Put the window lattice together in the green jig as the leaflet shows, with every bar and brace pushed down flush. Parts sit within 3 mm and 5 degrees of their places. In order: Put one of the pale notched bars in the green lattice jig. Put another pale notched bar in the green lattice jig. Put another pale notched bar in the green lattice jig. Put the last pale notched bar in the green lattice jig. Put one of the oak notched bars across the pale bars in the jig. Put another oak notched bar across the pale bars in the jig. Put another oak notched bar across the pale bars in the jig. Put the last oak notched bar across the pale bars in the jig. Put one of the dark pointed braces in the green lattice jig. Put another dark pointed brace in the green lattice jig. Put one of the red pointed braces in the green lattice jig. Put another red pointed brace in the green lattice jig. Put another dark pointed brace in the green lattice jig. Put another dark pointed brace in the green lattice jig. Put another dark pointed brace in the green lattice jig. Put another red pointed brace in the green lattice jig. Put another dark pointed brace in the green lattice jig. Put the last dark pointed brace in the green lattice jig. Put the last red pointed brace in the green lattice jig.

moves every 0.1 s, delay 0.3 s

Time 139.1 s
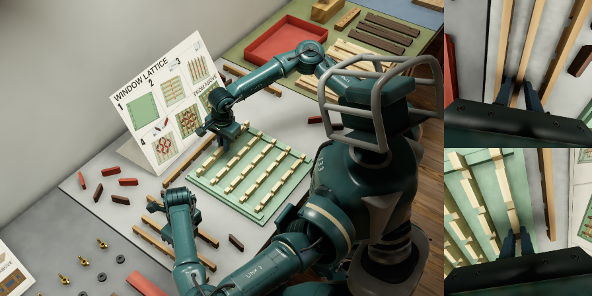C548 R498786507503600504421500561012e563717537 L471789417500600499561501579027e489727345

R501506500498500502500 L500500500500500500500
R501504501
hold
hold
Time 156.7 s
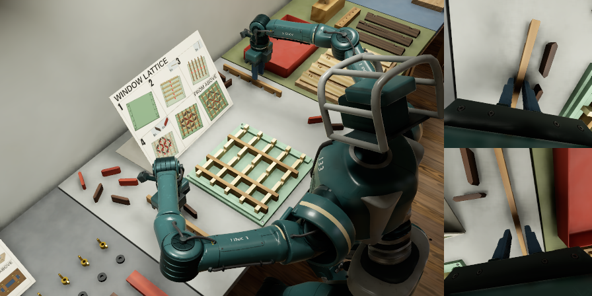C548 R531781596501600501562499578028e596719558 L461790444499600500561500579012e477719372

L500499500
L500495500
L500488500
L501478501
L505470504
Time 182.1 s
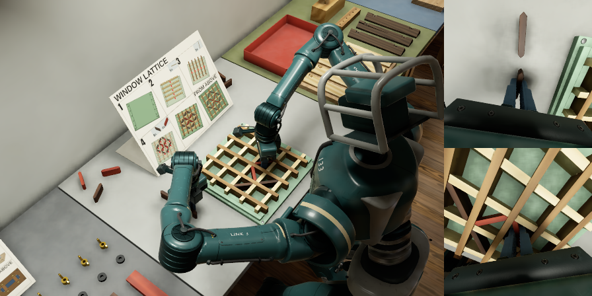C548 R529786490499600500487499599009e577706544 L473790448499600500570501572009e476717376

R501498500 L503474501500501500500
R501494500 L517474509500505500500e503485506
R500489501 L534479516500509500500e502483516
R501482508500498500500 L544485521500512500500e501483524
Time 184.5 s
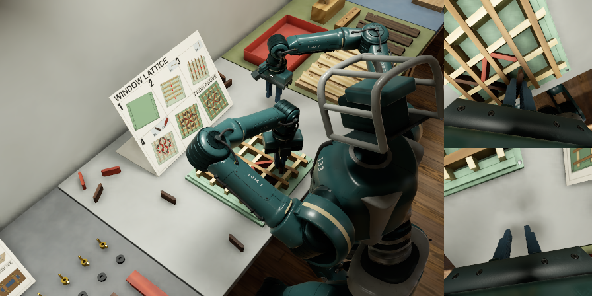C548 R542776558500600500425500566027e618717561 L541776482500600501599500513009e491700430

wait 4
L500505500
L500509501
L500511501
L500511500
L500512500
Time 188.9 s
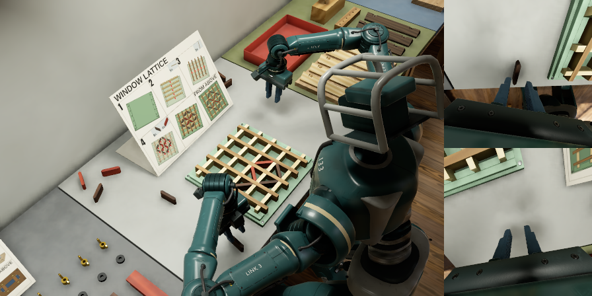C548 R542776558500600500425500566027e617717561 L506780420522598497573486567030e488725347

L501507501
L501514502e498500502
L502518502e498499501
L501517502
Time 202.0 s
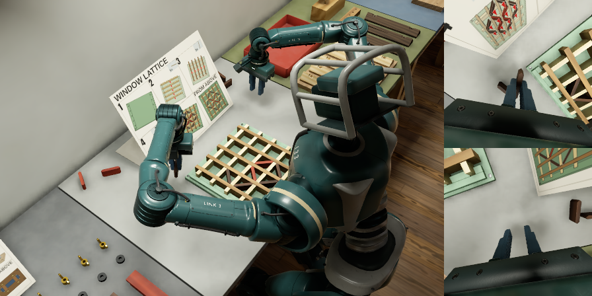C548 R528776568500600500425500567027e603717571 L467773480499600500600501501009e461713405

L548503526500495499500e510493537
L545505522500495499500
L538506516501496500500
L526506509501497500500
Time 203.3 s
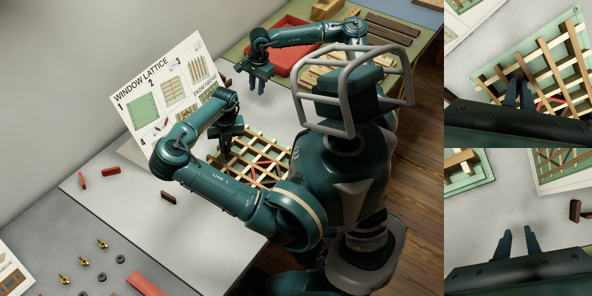C548 R528776568500600500425500567027e604717570 L499777496499600501599500513009e467709430

L499512500
L500514500
L500512500
L500509500
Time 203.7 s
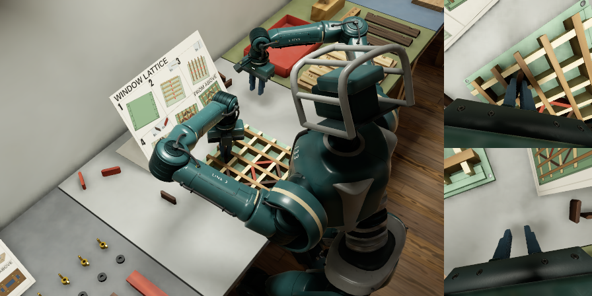C548 R528776568500600500425500567027e604717571 L499782496499600500599501512009e467711431

L500505500
L500503500
hold
hold
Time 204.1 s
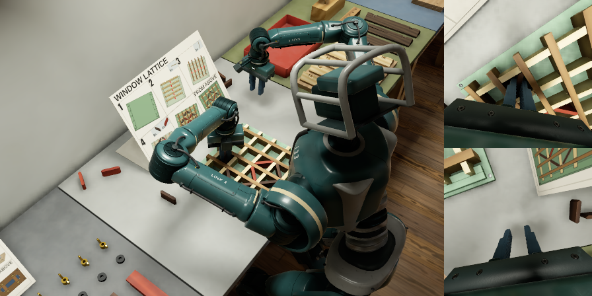C548 R528776568500600500425500567027e604717571 L499786496499600500599501512009e466713432

R497501503501500502500 L500502500500500500510
R493501507503500504500 L500501500500500500506
R488501513505500508500
R482500518507500511500 L500498499
R479502521509500513500 L500494499
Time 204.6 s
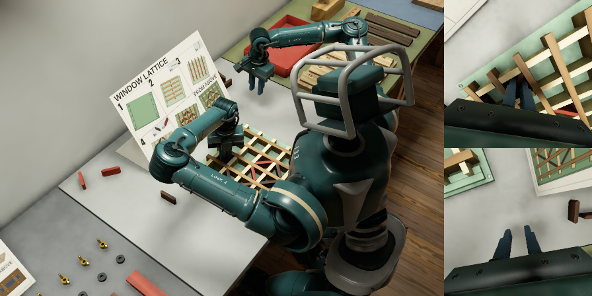C548 R527776570497600502425497567027e604717571 L499787496499600500599501512017e466713432

R476503522510500514500 L498489500
R473504522510500514500 L491483499501499501500
R470505523509500514500 L480479497503498501500
R470506521509500513500 L466483493504497501500
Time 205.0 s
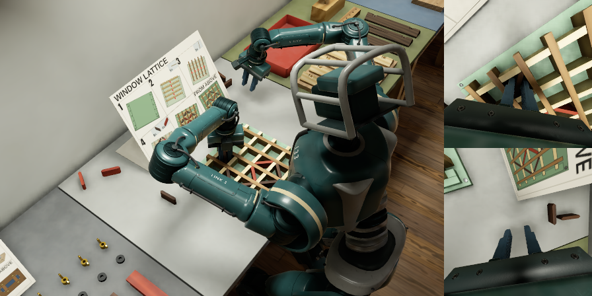C548 R518777578480597514428476565027e605719571 L499784496499600500599501512015e466712431

R472505518508500512500e492503501 L454489489505497502511e491498465
R478504513506500509500 L448494486505496502500e491501463
R486502508504500506500 L448495485506496502500e492504463
R494501504502500503500 L449497484505496502500
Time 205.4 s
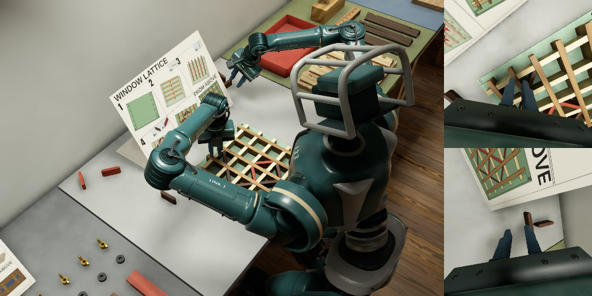C548 R506779586463589525434456560027e602722571 L486778493497600505599502516016e464710421

R498501501 L449497484505497502500
L449498483506496502500
L449499483506496502500
L450499483505496502500
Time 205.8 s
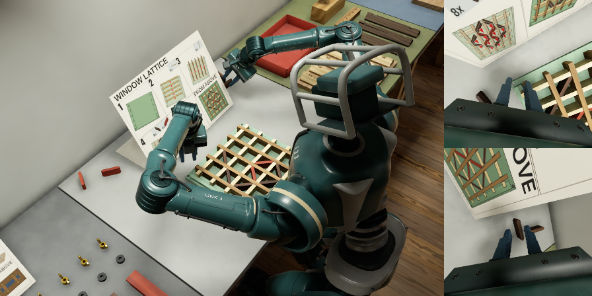C548 R503780588458586528436450559027e601722571 L465776486494599512598503521026e461713406

L449499485505496502500
L448499486506496502500e500508482
L448500487506496502500e500507487
L448501489506496502500e500507491
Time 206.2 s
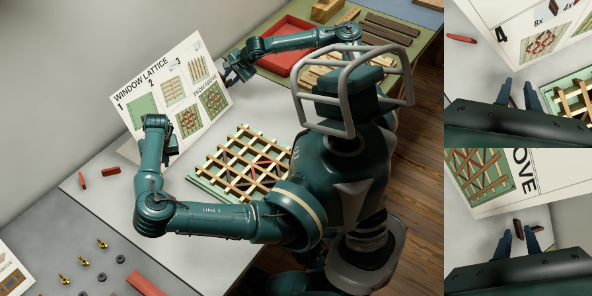C548 R503780588458586528436450559027e601722571 L444776479491598519596504527026e460717395

L447501491506496502500
L446501494506496502500
L446502497506496502500
L446503502506497502500
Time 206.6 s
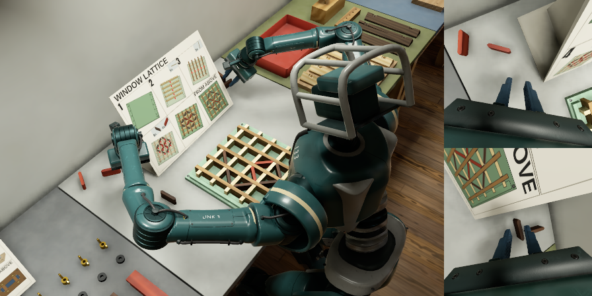C548 R503780588458586528436450559027e601722571 L422776474487595527594503533026e460720391

L448504506506497501500
L451505511506496501500
L456506513506496502500
L469506511
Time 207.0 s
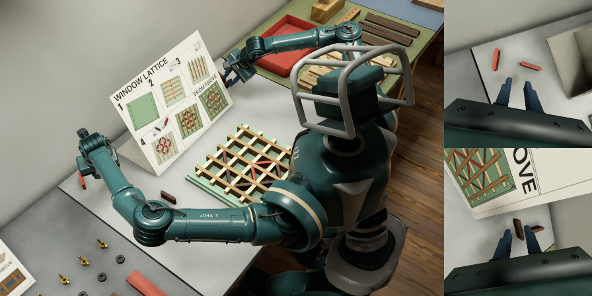C548 R503780588458586528436450559027e601722571 L400777473484593534593502538026e458725399

L482506508502499501500
L493503505
hold
hold
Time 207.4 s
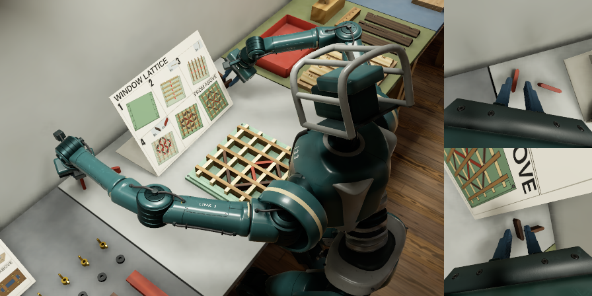C548 R503780588458586528436450559027e601722571 L386780477482591538591501541026e458730414

L500500500
hold
hold
R500500501
R501500501
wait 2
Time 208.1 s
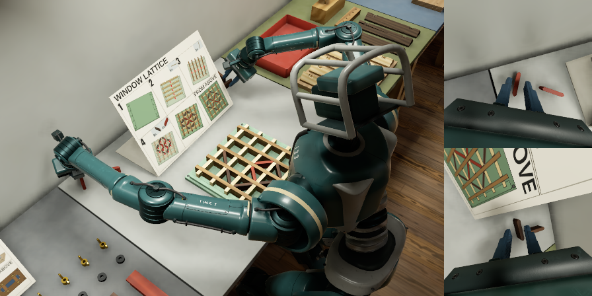C548 R503780588458586528436450559027e601722571 L386780477482591538591501541026e458730415

hold
R496507502
R493514505
R492519506
R492518506
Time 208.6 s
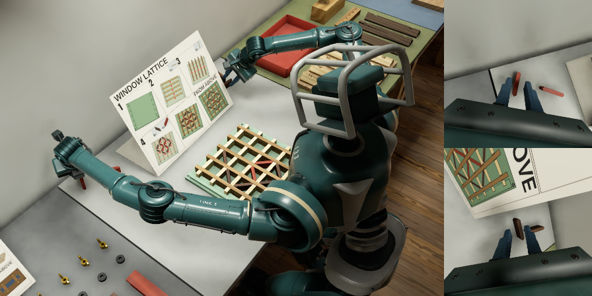C548 R503780589458586528436450559027e600722572 L386780477482591538591501541026e458730415

R493514504
R495510503
R497505502
R499503501
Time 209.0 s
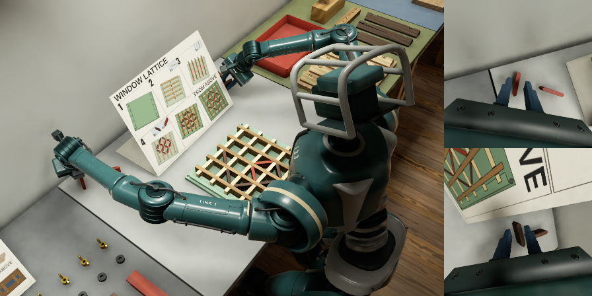C548 R499787591458586528436450559027e596725572 L386780477482591538591501541026e458730415

hold
hold
R500500500500500500473
hold
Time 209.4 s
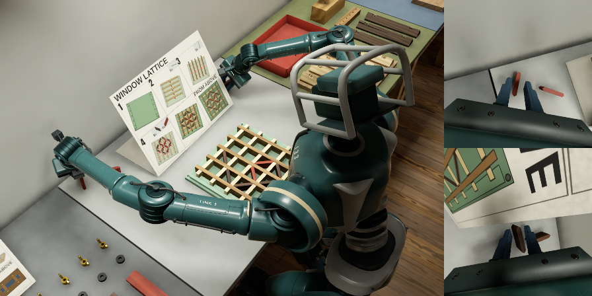C548 R498789591458586528436450559027e595726572 L386780477482591538591501541026e458730415

hold
hold
hold
hold
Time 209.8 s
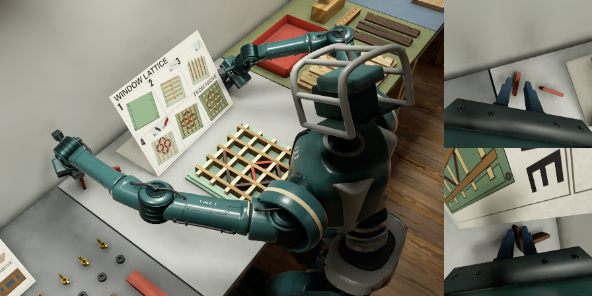C548 R498789592458586528436450559010e595726572 L386780477482591538591501541026e458730415

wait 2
R504495498
R509489495498500498500
R518480489496500495500
R527474482493500492500
R532477475490500490500
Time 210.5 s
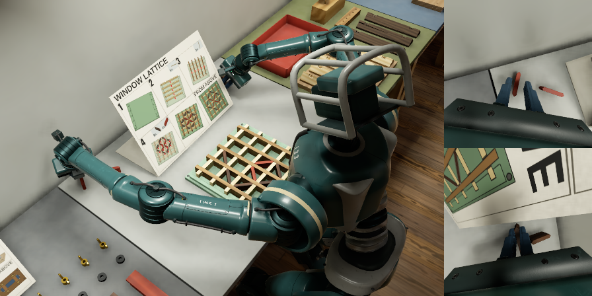C548 R499788591459586528436450559009e597725572 L386780478482591538591501541026e458730415

R531485470488500488500e511489498
R524496467487500486500e499490498
R515502467487500486500
R506507469487500487500
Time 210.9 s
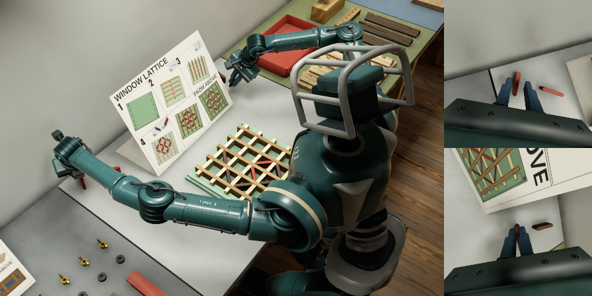C548 R510779583469593518432464564009e603721571 L386780477482591538591501541026e458730415

R501508472488500488500
R499507479491500491500
R498505487495500495500
R499507494498500498500
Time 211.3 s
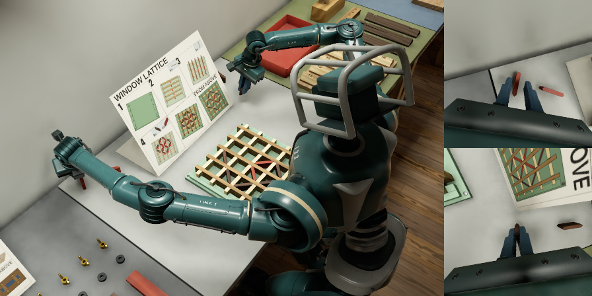C548 R516780570487599501427490568009e597719571 L386780477482591538591501541026e458730415

R500511497
R500514500
R500514501
R500512500
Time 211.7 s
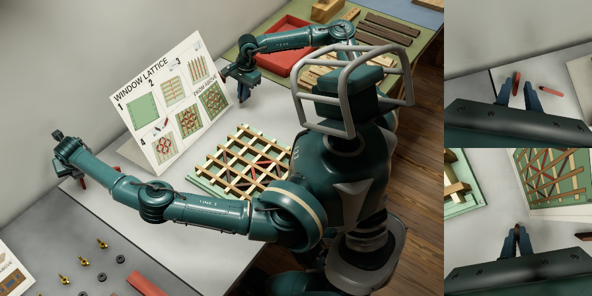C548 R515783565494600495427499568009e594720571 L386780477482591538591501541026e458730415

R500509500
R500505500
R500502500500500500517
R500501500
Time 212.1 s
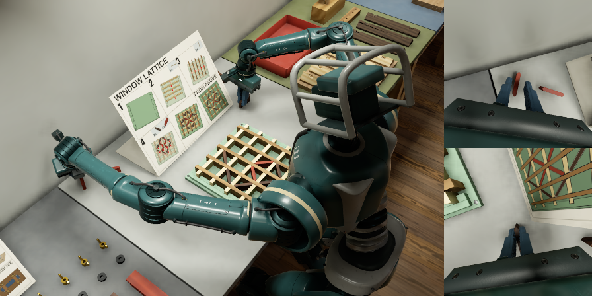C548 R515788565494600495427499568009e593722571 L386780478482591538591501541026e458730415

hold
hold
hold
hold
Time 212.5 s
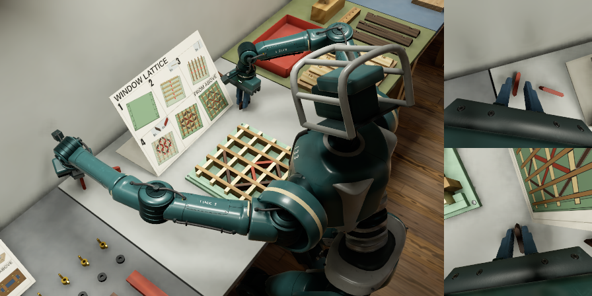C548 R515790565494600495427499568026e593723571 L386780477482591538591501541026e458730415

R500499500
R500494500
R501489500
R503482503502500498500
R505480505503500496500
R505484506504500495500
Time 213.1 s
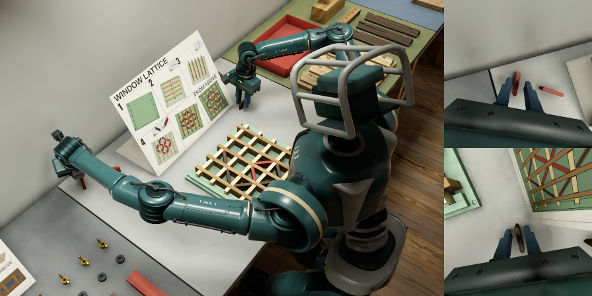C548 R515788565494600495427499568026e594722571 L386780478482591538591501541026e458730415

R505492506504500496500
R504498504
R502499502501500499500
hold
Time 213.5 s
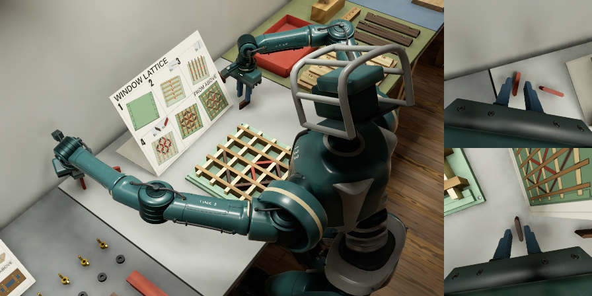C548 R517781567499600499427500568026e593719570 L386780477482591538591501541026e458730415

R499500500
R499502500
R500507500
R500513500
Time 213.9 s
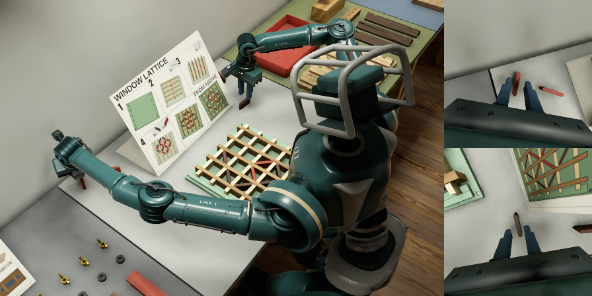C548 R518781568500600501427500568026e593719570 L386780477482591538591501541026e458730415

R500516500e498502500
R500516500
R500512500
R500509500
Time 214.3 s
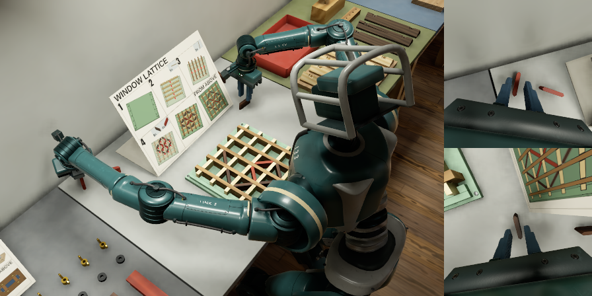C548 R518784568500600501427500568026e592720570 L386780477482591538591501541026e458731415

R500506500
hold
hold
R500500500500499500474
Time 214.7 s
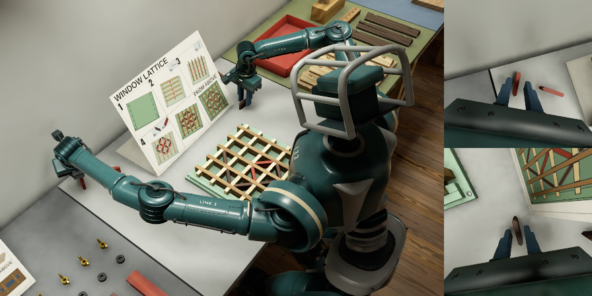C548 R518789568500600501427500568026e592721570 L386780477482591538591501541026e458731415

hold
R500500500500500500500
hold
hold
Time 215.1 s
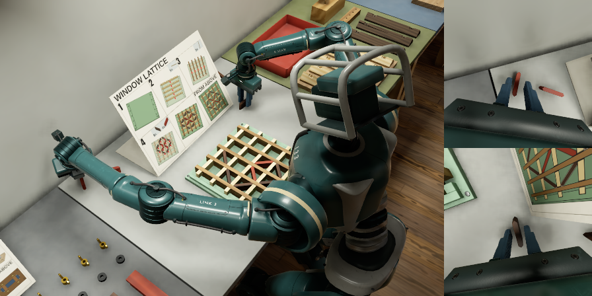C548 R518790568500600501426500568018e592721570 L386780477482591538591501541026e458731415

hold
R500499500
R500495500
R500489500
R500478499
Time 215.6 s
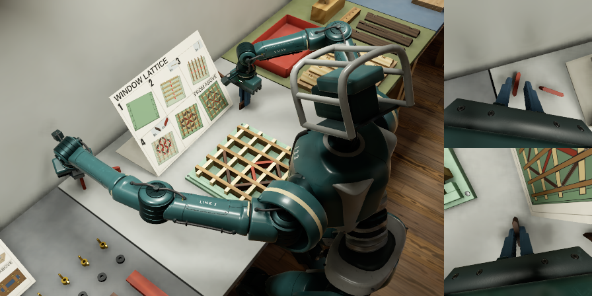C548 R518790568500600501427500568009e592721570 L386780478482591538591501541026e458731415

R501471495500502500500
R504472478500508500500
R507479460500514500500
R509485448500517500500
